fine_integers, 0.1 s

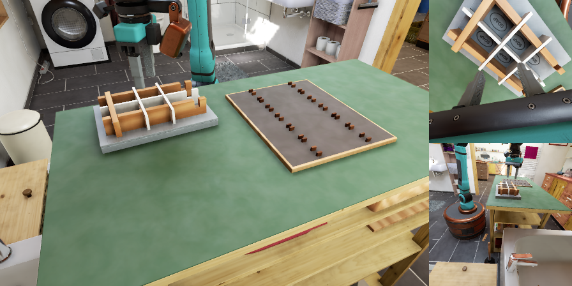R 693 -75 995, 0 0 -100, -99 12 0, 56. Base. Camera 1261 112 1253, -79 -4 -62, -5 100 0
69346,-7517,99496,-20832,23481,-25,5602,0,0,0

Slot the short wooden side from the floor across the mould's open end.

69236,-7439,99593,-21169,23183,-13,5602,0,6,1
